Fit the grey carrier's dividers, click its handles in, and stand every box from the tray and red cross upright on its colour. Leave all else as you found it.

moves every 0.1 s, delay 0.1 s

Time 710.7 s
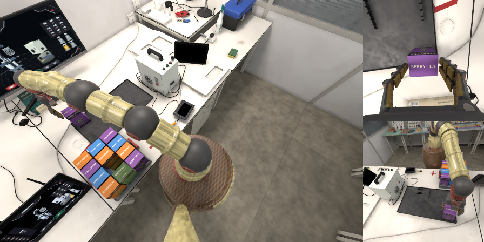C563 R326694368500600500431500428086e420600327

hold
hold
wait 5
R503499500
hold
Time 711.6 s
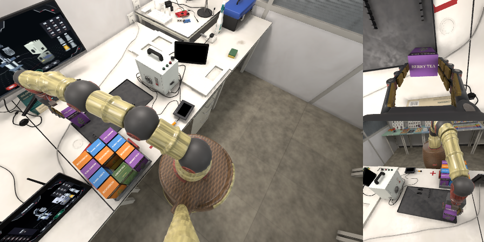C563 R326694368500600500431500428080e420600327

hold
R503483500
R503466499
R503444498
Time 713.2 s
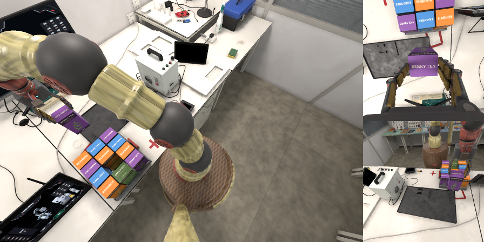C563 R361649336499600501434500425080e457545305

R552495452499498499500
R553495452499498499500
R553496452499498499500
R553497452499498499500
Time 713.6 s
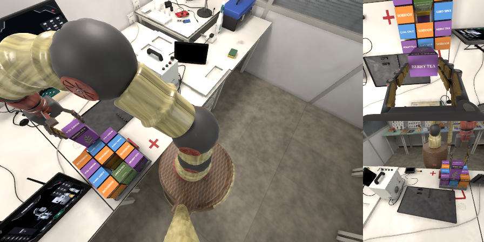C563 R381648317499600501437500423080e476534295

R553498452499497498500
R551502453
R549509455
R538518466499499499500
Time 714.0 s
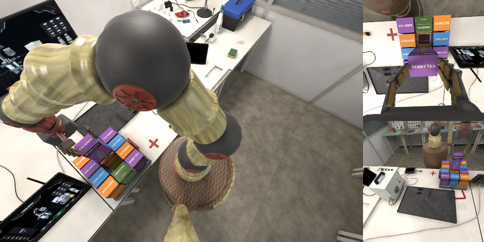C563 R402648298499600501439500421080e494529288

R520525483
R506523496
R499512501
hold
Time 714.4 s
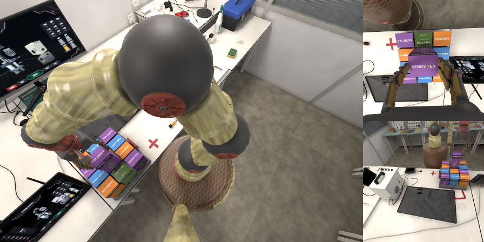C563 R411658289500600500440501420080e497530286

hold
R504497499
hold
hold
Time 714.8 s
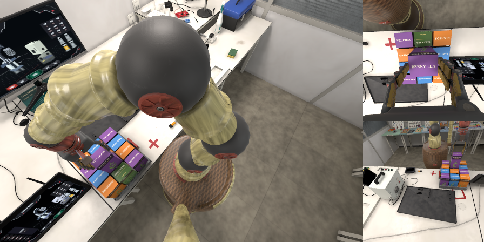C563 R411658289500600500440500420080e498529286

R500500501
hold
hold
hold
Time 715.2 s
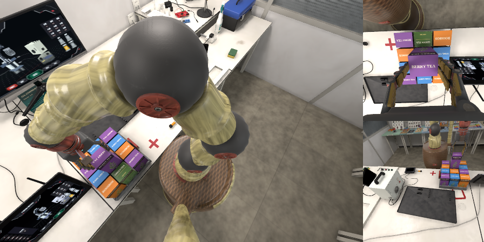C563 R411658289500600500440500420080e498530286

R501510500
R501523500
R501534500
R500535500
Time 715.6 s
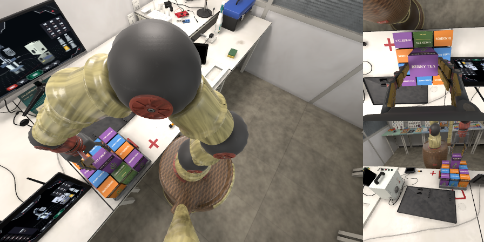C563 R411664289501600500440501420080e492532286

R502531500
R502523500
R502512500
hold
